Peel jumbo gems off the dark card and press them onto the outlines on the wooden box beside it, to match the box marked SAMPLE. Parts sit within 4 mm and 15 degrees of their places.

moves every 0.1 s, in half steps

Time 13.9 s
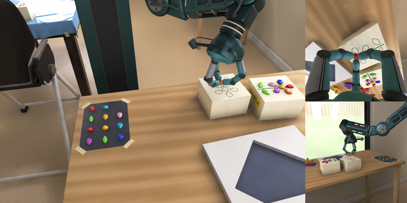C540 R548612396500600499578500563013t500484636i513507636m488507636e507562444

Ri498496498m502497498
Ri498496498m502497498
Ri498496498m502497498
Ri498496498m502497498
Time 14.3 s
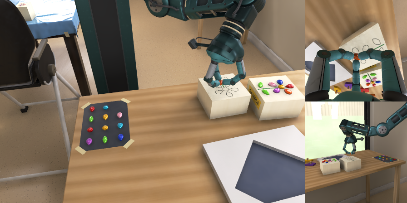C540 R547612396500600499578500563013t500484636i513507636m488507636e507562443

R500506500501500502500i498496498m502497498
R500516497i498496498m502497498
R499526496i498496498m502497498
R499530496502498499500i498496498m501497498
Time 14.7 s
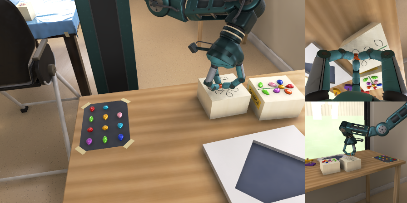C540 R547615395499600500578501563013t500484636i513507636m488507636e507562443

R499530498i498496498m501497498
R500524500i498496498m501497498
R500518500i498496498m501497499
R500512500i498496498m502497499
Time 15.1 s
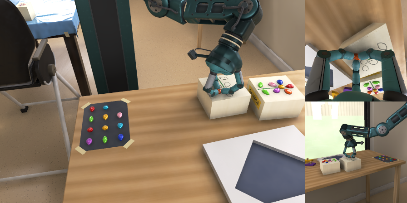C540 R547620395500600501577500563013t500485636i513508636m487507636e507562443

R500508500t500502499i499498499m501498499
Rt500500501i500499500m500499500
Rt500499501i501500500m499500500
Rt500498500i502501500m498501500
Rt500497500
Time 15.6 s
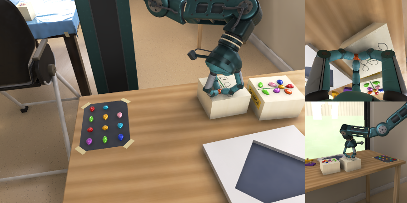C540 R547620395500600500577500563014t500484636i514508635m487507636e507562443

hold
R500502500t500498501m498501501
R500500500
R500496500i501501501m498501501
R500490500t500498501m498501501
